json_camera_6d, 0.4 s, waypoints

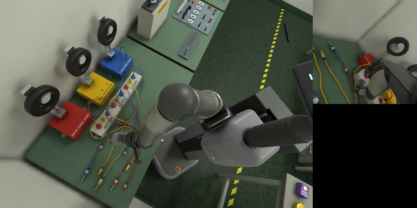R -193 184 715, -33 33 88, -93 -27 -25, 11, tips 15 23 90, 14 57 92, 6 37 62, -9 33 56. Base. Camera 891, 17 -35 -92
{"arm": {"position": [-0.193, 0.184, 0.715], "rotation": [-0.160, 0.903, -0.399, -0.929, -0.274, -0.247], "gripper": 0.011, "thumb": [0.015, 0.023, 0.090], "index": [0.014, 0.057, 0.092], "middle": [0.006, 0.037, 0.062], "ring": [-0.009, 0.033, 0.056]}, "base": [0.000, 0.000, 0.000]}

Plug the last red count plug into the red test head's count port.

{"arm": {"position": [-0.143, 0.350, 0.719], "rotation": [-0.235, 0.667, -0.707, -0.903, -0.420, -0.096], "gripper": 0.011, "thumb": [0.014, 0.022, 0.091], "index": [0.014, 0.057, 0.091], "middle": [0.006, 0.037, 0.062], "ring": [-0.009, 0.033, 0.056]}, "base": [0.000, 0.000, 0.000]}
